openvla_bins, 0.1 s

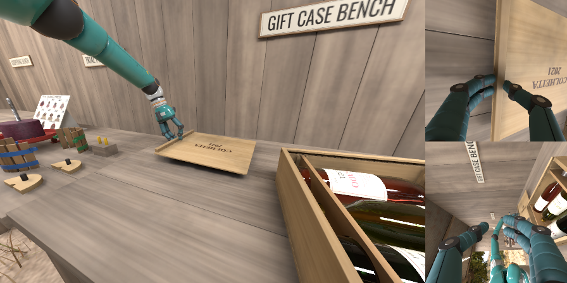R 451 -74 -75, -41 -32 85, 0 94 35, 24, tips 0 -21 145, 12 20 147, -12 20 146. L -159 -15 627, 37 88 30, 87 -22 -44, 10, tips 0 18 145, 12 -8 146, -12 -9 146. Base. Head 46 21. Camera 254, 0 -94 -35

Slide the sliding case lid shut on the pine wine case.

128 128 128 128 128 128 48 128 128 128 128 128 128 128 128 128 128 119 125 127 128 127 0 128 128 128 128 128 128 128 128 128 128 128 128 128 128
